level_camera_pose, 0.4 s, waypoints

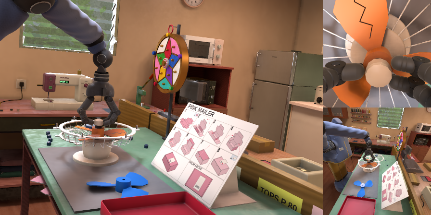R -223 323 1386, 0 100 0, 88 0 48, 34, tips 0 -29 158, 15 28 160, -15 28 160. Base. Camera 1333, 2 16 99, 99 -10 0
R444581596500600500588500548034t500500500i500500500m500500500 B500500500

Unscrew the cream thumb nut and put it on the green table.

R445581596500600500582500558027t500501500i500492500m500498500
